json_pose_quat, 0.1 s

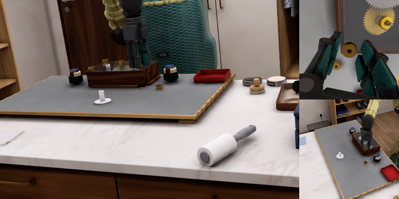R 765 55 126, 1 0 -100, -90 44 -1, 36. Camera 2530 615 540, -91 -28 -29, -25 96 -13
{"arm": {"position": [0.765, 0.055, 0.126], "rotation": [0.004, -0.530, 0.848, -0.001], "gripper": 0.036}}

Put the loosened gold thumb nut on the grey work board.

{"arm": {"rotation": [0.004, -0.399, 0.917, -0.002], "gripper": 0.012}}
